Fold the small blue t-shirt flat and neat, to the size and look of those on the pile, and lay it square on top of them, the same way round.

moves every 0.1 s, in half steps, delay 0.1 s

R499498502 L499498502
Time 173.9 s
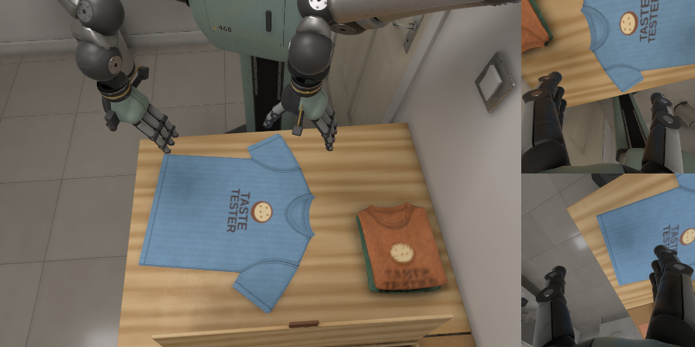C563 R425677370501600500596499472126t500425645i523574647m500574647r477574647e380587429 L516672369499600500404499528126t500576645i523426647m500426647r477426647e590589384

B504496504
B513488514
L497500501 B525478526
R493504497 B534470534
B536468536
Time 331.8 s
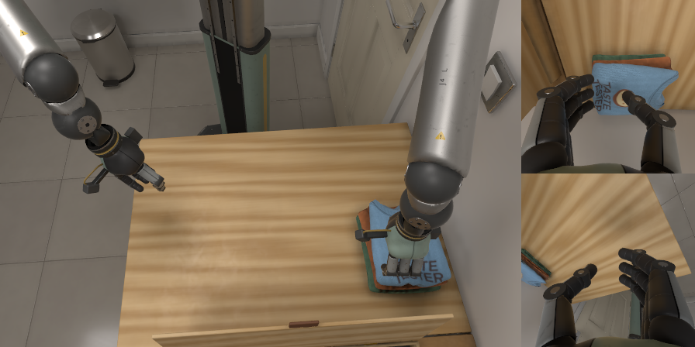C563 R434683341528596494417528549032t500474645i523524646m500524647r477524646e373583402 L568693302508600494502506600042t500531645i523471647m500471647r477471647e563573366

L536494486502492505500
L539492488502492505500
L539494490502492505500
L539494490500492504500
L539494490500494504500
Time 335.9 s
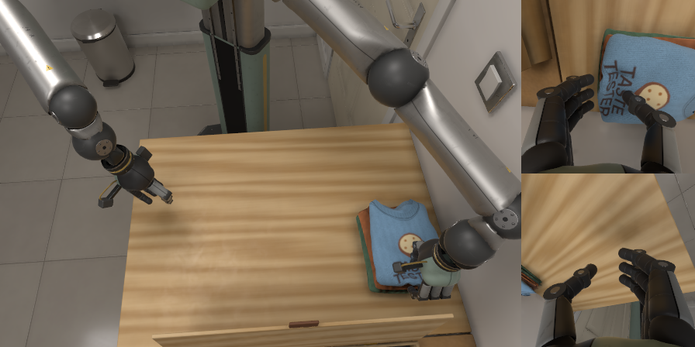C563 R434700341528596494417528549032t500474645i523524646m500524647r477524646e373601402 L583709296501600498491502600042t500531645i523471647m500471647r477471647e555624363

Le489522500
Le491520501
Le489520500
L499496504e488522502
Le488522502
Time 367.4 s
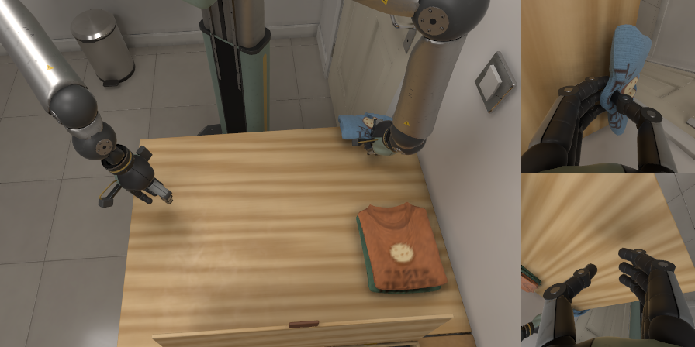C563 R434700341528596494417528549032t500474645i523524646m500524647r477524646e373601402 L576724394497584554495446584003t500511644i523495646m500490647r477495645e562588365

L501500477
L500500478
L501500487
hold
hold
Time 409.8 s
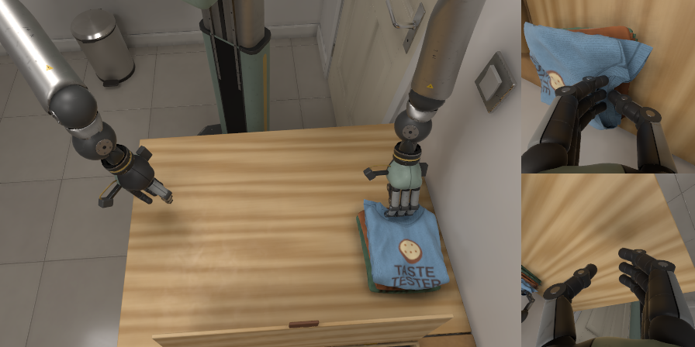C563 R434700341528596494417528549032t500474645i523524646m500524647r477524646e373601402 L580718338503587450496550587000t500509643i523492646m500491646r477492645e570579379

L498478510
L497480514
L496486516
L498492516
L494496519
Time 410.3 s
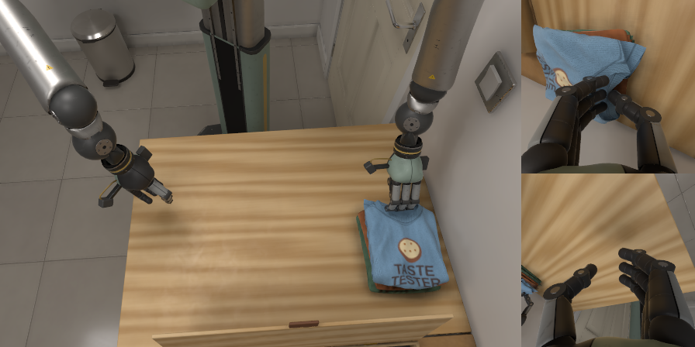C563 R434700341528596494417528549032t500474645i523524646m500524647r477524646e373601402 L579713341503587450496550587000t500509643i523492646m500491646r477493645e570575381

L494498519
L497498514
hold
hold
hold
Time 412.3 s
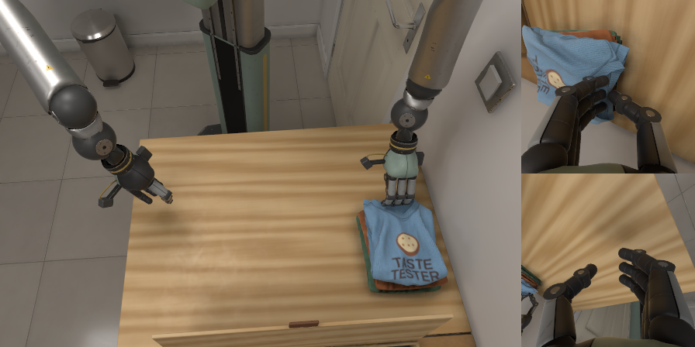C563 R434700341528596494417528549032t500474645i523524646m500524647r477524646e373601402 L579716345503587450496550587005t500511643i523489646m500488646r477489646e570578380

L499498508m500487500r500487500
L501498509i500493500
L499498508
L499496508m500499500
L499496508
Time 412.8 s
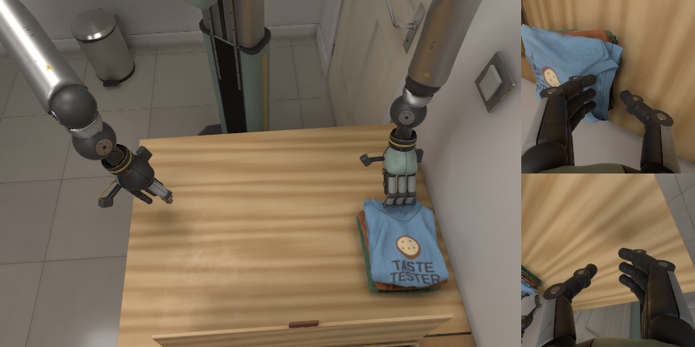C563 R434700341528596494417528549032t500474645i523524646m500524647r477524646e373601402 L578716347503587450496550587037t500528645i523474647m500474646r477474646e570578380

L501494509
L499482508502500501500
L500466506504500500500
L500458504506500500500
L501454503508500501500
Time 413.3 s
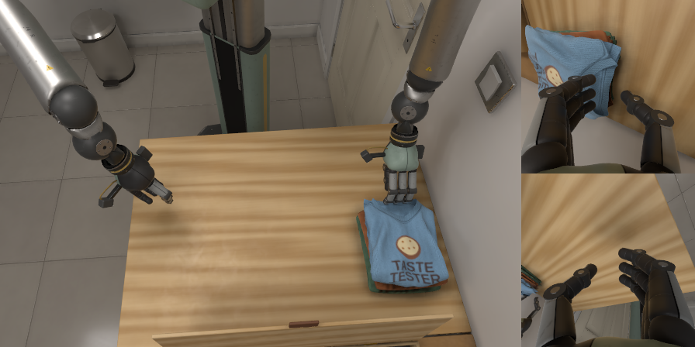C563 R434700341528596494417527549032t500474645i523524646m500524647r477524646e373601402 L579712348503588452496548588037t500528645i523473647m500473647r477474646e569571382

L499454497511502500500
L499452491512506498500
L501454481510510496500
L502456475513514494500
L502462473513516494500
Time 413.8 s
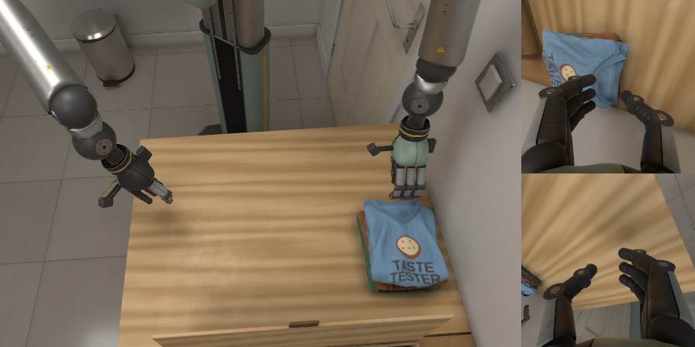C563 R434700341528596494417528549032t500474645i523524646m500524647r477524646e373601402 L579700345503592461502539592037t500528645i523473647m500473647r477474646e564557385

L502468473510516496500
L502474475510518496500
L502478475510518496500
L502480475509518495500
L502482475509520495500
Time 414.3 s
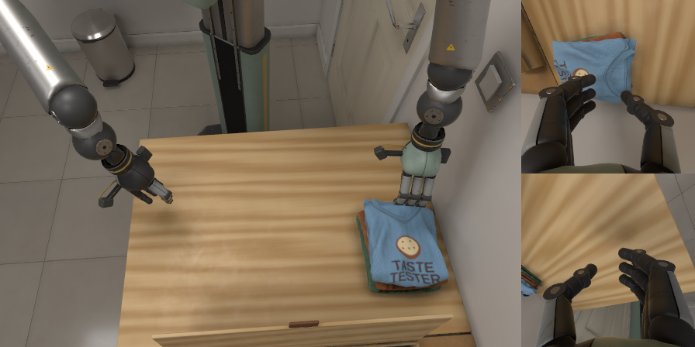C563 R434700341528596494417527549032t500474645i523524646m500524647r477524646e373601402 L579692337501596471518529594037t500528645i523473647m500473647r477474646e560552382

L502486475507520494500
L502488475507520494500
L501490477506520496500
L500492478506518496500
L502494479504516495500
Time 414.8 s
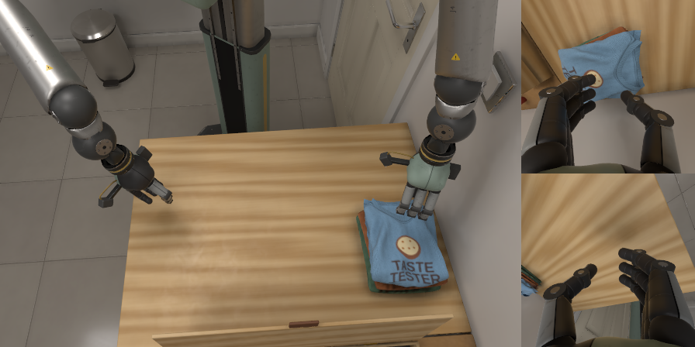C563 R434700341528596494417528549032t500474645i523524646m500524647r477524646e373601402 L580690330501597477537521590037t500528645i523473647m500473647r477474646e558552378

L500496483503514497500
L499496491503510499500
hold
hold
hold
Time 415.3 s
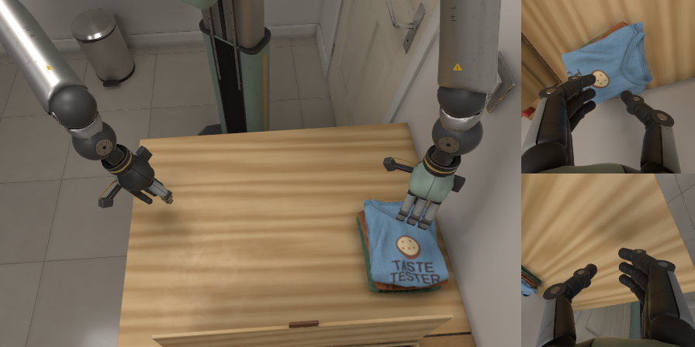C563 R434700341528596494417528549032t500474645i523524646m500524647r477524646e373601402 L580689326501598480546518587037t500528645i523473647m500473647r477474646e557552377

L501496492499500497500t500503500i500497500m500497500r500496500
L502492479500500496500t500507500i500493500m500493500r500493500
L501492470500500496500t500510500i500490500m500490500r500490500e492508482
L500494468500500496500t500512500i500489500m500489500r500489500
L501496466500500494500t500512500i500488500m500488500r500488500
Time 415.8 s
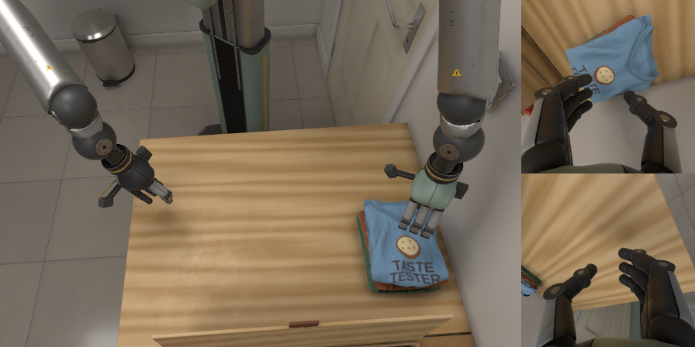C563 R434700341528596494417528549032t500474645i523524646m500524647r477524646e373601402 L580688320504598479546517587054t500536645i523465647m500465647r477465646e555553374

L501496466500498494500t500510500i500491500m500491500r500491500
L501498466500496496500m500494500r500494500
L501502466500496496500
L500504468500494496500
L500506472499492497500
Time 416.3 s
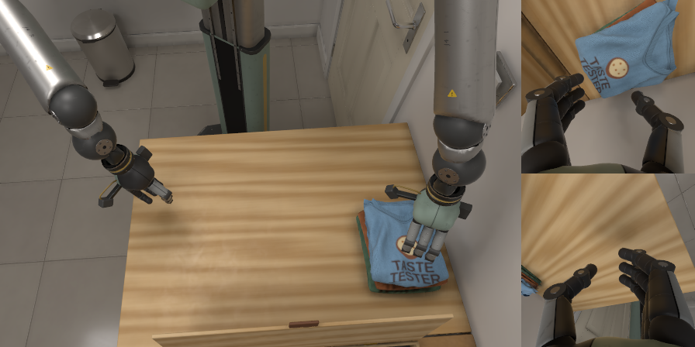C563 R434700341528596494417528549032t500474645i523524646m500524647r477524646e373601402 L581689310509598480544514589072t500545645i523456647m500456647r477456646e555558370

L502506475499492497500
L499506480499494497500
L499502491498496499500
hold
hold
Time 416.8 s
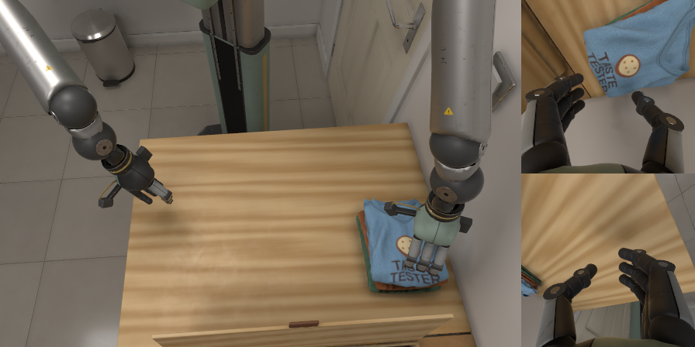C563 R434700341528596494417527549032t500474645i523524646m500524647r477524646e373601402 L581691305511597480539514591072t500546645i523456647m500456647r477456646e556561368

L499496502501508498500t500502500i500498500m500498500r500498500
L500496500501514496500t500506500i500494500m500494500r500494500
L501498498503518497500t500509500i500491500m500491500r500491500
L501500498503522499500t500511500i500489500m500489500r500489500
L500502500503524499500t500512500i500488500m500488500r500488500
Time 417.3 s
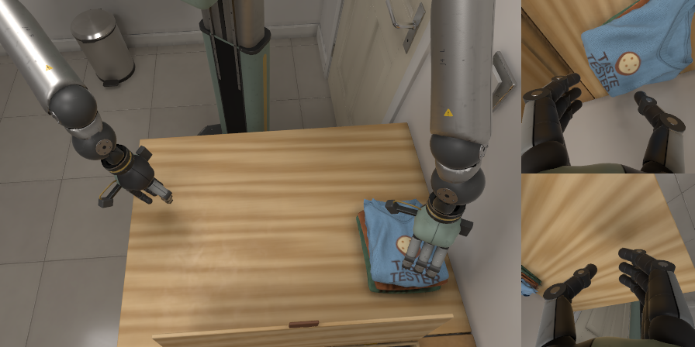C563 R434700341528596494417528549032t500474645i523524646m500524647r477524646e373601402 L581691304510598480551512585087t500553646i523448647m500448647r477448647e555561367

L501502503503524497500t500514500i500488500m500488500r500488500
L500502500505526498500t500510500e490508483
L500502500505526498500
L501504498503528497500
L501506498503528497500
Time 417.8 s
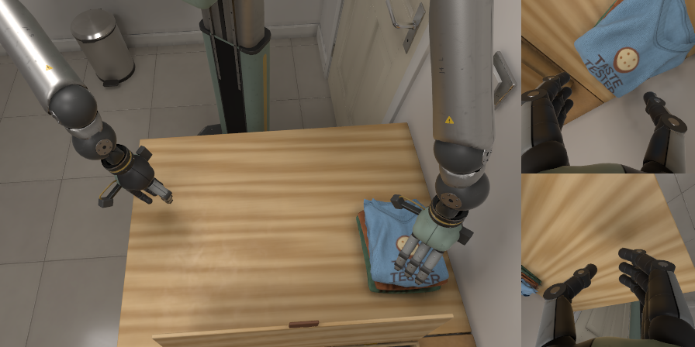C563 R434700341528596494417528549032t500474645i523524646m500524647r477524646e373601402 L581692303508598482571507570111t500565646i523437647m500437647r477437647e553563364

L503506499505528498500
L501506498505530498500
L499506497504530500500
L500508500504528500500
L501510498504530500500
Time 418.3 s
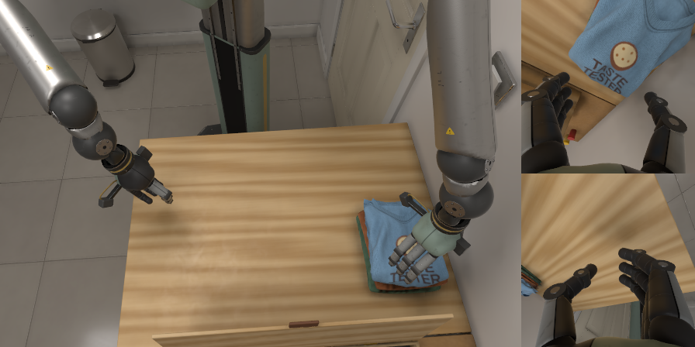C563 R434700341528596494417528549032t500474645i523524646m500524647r477524646e373601402 L582695302505599485588503548112t500566645i523437647m500437647r477437647e552566361

L501510498504530500500
L501512498504528500500
L499514497504526501500
L501516496504526501500
L501518496504524500500e490530481
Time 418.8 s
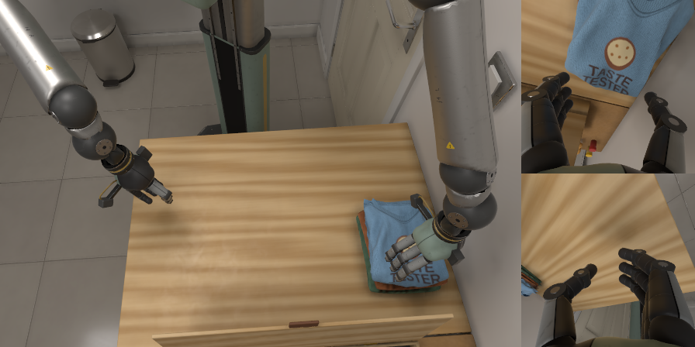C563 R434700341528596494417528549032t500474645i523524646m500524647r477524646e373601402 L582699301501599489597501523112t500566645i523437647m500437647r477437647e552572358

L500518496504520500500
L499520497504516500500
L499524497503514499500
L500528496503512499500
L500526500
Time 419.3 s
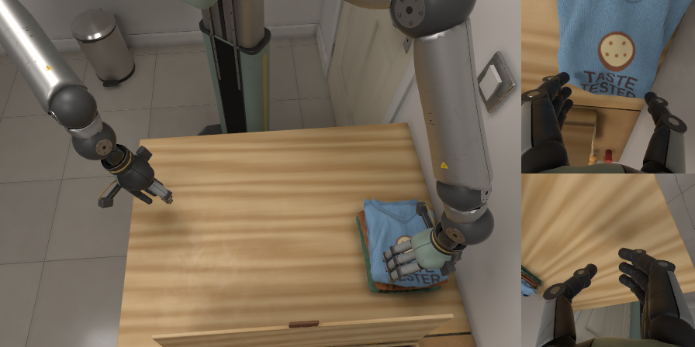C563 R434700341528596494417528549032t500474645i523524646m500524647r477524646e373601402 L582707299500600493600500508112t500566645i523437647m500437647r477437647e550580354

L500526504
L499524504
L499522504
L499516504
L498512506
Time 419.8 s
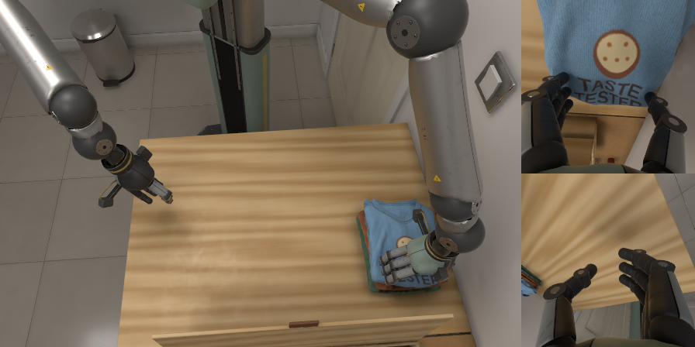C563 R434700341528596494417528549032t500474645i523524646m500524647r477524646e373601402 L582714299500600493600500507112t500566645i523437647m500437647r477437647e551587354

hold
L500498504i500499500
Lm500499500
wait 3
Lt500500499i500500499
L497496503
Lm500500499
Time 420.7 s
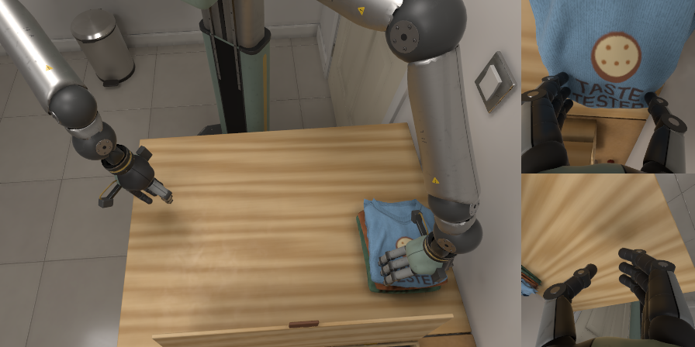C563 R434700341528596494417528549032t500474645i523524646m500524647r477524646e373601402 L582715299500600493600500507113t500566645i523436646m500436647r477437647e551588354

hold
hold
L499502504i500499500
L499508504
L500508504m500500501
L499506502
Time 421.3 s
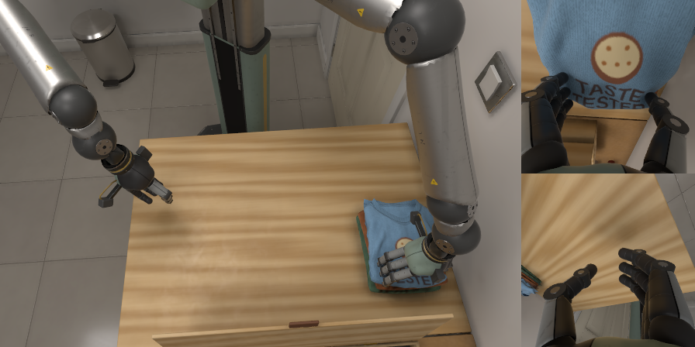C563 R434700341528596494417528549032t500474645i523524646m500524647r477524646e373601402 L582716298500600493600500508113t500566644i523435646m500436646r477437647e551589354

L499504502i500500501
Lt500499501
Lm500502501
Li500501501
hold
hold
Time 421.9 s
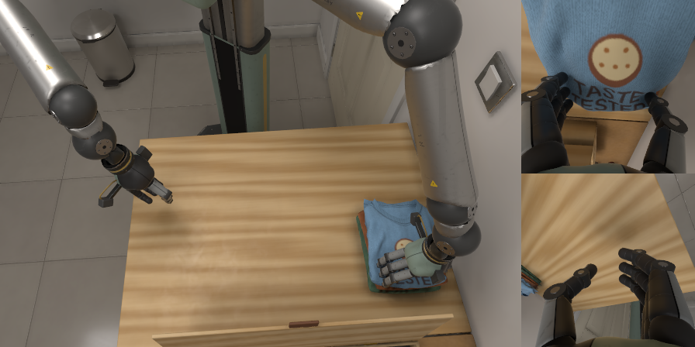C563 R434700341528596494417528549032t500474645i523524646m500524647r477524646e373601402 L582717298500600493600501507113t500566645i523435647m500435647r477437647e551590354

Li500501500m500502500
L499500504i500502500
L499490504m500502500
L498476506m500502500
L497460512
L498448521
L498448538i500499500m500499500
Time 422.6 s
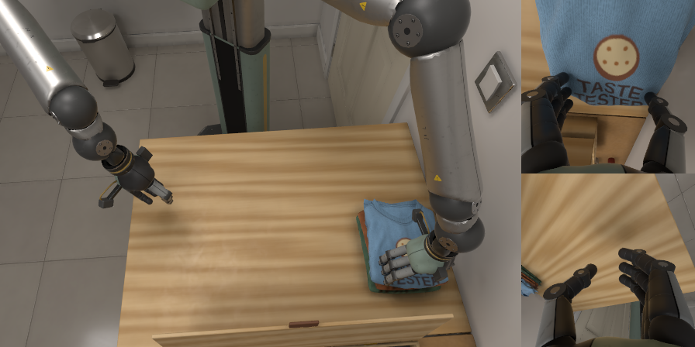C563 R434700341528596494417527549032t500474645i523524646m500524647r477524646e373601402 L582710300500600493600500507111t500566645i523437647m500437647r477437647e552582355

L497458555
L498476564e496458509
L498492559
L498498536
hold
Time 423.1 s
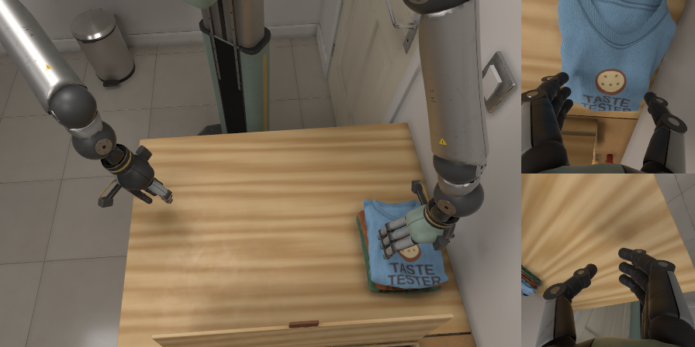C563 R434700341528596494417528549032t500474645i523524646m500524647r477524646e373601402 L581704313501600493600500507112t500566645i523436647m500436647r477437647e551571358

hold
hold
hold
hold
L499514508504500501500
L497530512506500500500
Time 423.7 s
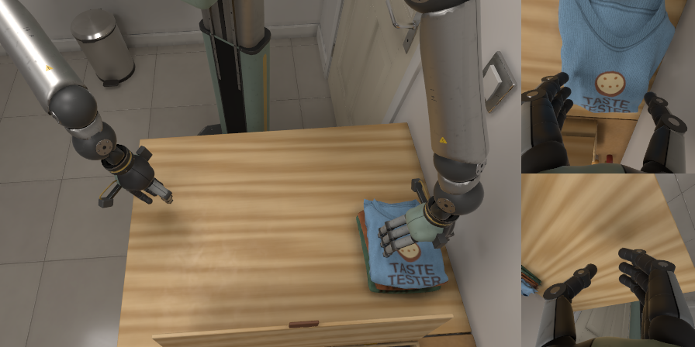C563 R434700341528596494417528549032t500474645i523524646m500524647r477524646e373601402 L581705313500600493600500507112t500566645i523436647m500436647r477437647e551572358

L499536513506500500500
L501534509504500500500
L500528506
L499522504
L499516504
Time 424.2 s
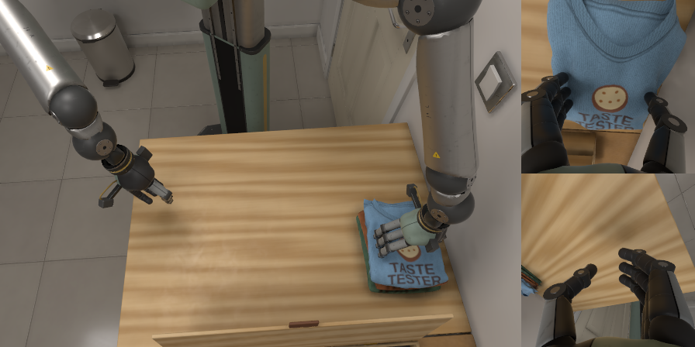C563 R434700341528596494417527549032t500474645i523524646m500524647r477524646e373601402 L581714314500600498600500507112t500566645i523436647m500436647r477437647e554580357

L500510504
L499504504
Lr500499500
Lt500500499
hold
L500498504
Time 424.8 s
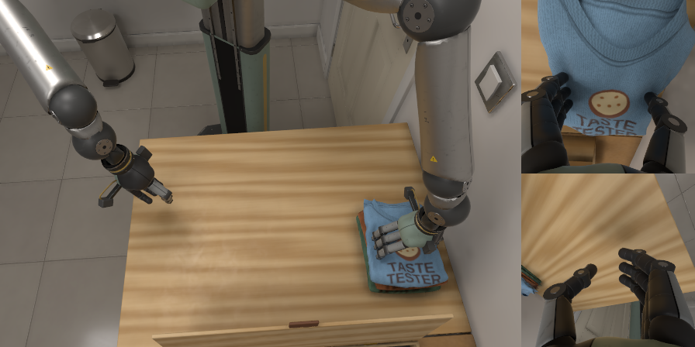C563 R434700341528596494417528549032t500474645i523524646m500524647r477524646e373601402 L581717314500600498600500507112t500565645i523436647m500436647r477436647e554582357

L500486504t500501500
L500472504i500501500
L496458509
L497452518
L498458538
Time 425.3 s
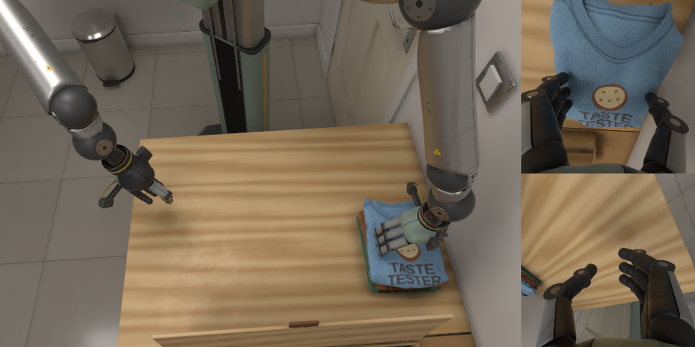C563 R434700341528596494417527549032t500474645i523524646m500524647r477524646e373601402 L581709316500600498600500507113t500566645i523436647m500436647r477436647e552574358

L498474553t500499500i500499500e488466502
L498492553e493482501
L498504542
L498504525
hold
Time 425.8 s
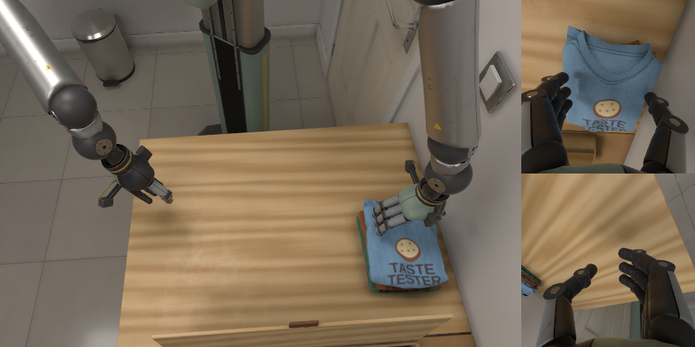C563 R434700341528596494417528549032t500474645i523524646m500524647r477524646e373601402 L580707327500600498600500507112t500565645i523436647m500436647r477436647e551568359

hold
hold
L501514509
L502532516
L503536514
L501530507
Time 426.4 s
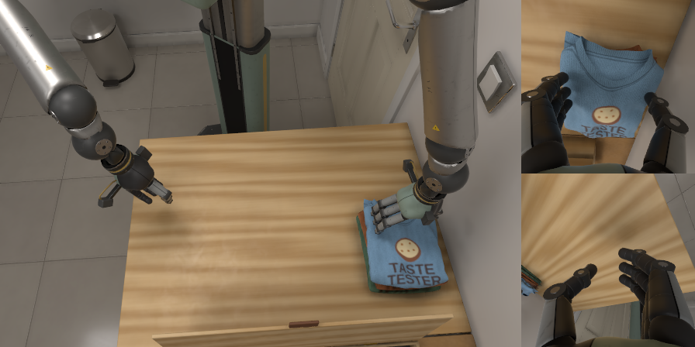C563 R434700341528596494417528549032t500474645i523524646m500524647r477524646e373601402 L581712328500600498600500507112t500565645i523436647m500436647r477436647e553573359

L499520504
L499514504
hold
hold
hold
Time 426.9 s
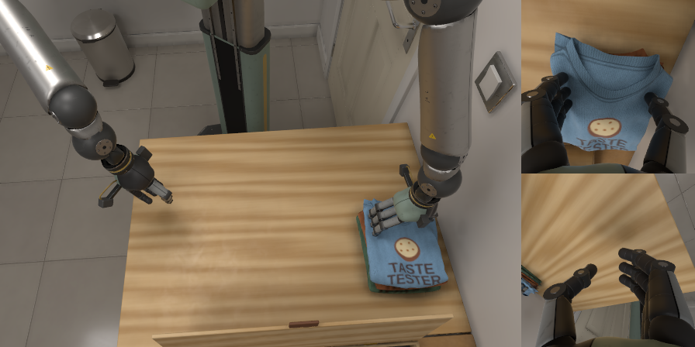C563 R434700341528596494417528549032t500474645i523524646m500524647r477524646e373601402 L581717329500600498600500507112t500565645i523436647m500436647r477436647e554576359

hold
Li500501500
L499492504r500501500
L499480504
L499466502
L501454498
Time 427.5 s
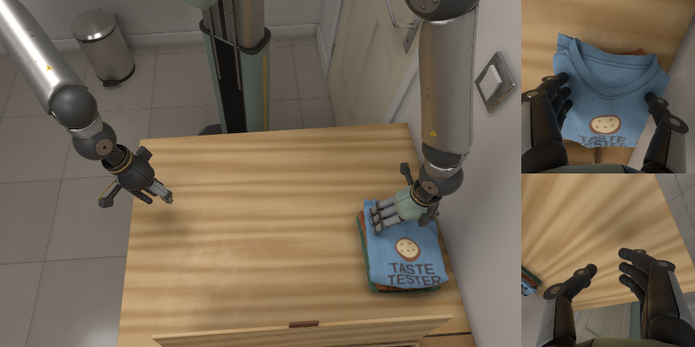C563 R434700341528596494417527549032t500474645i523524646m500524647r477524646e373601402 L581713329500600498600500507112t500565645i523436647m500436647r477436647e553573359

L500452494i500499500
L499458491r500499500
L499470491
hold
hold
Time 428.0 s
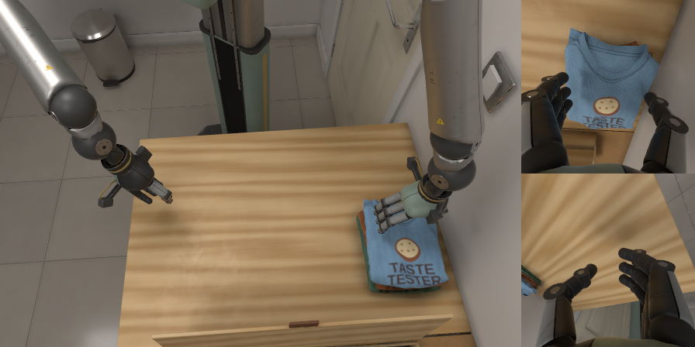C563 R434700341528596494417528549032t500474645i523524646m500524647r477524646e373601402 L581704326500600498600500507112t500565645i523436647m500436647r477436647e550566360

L501498503
hold
hold
L500494500t500498500i500502500m500502500r500501500
L500494494t500495500i500505500m500505500r500505500
L499494491t500492500i500509500m500509500r500508500
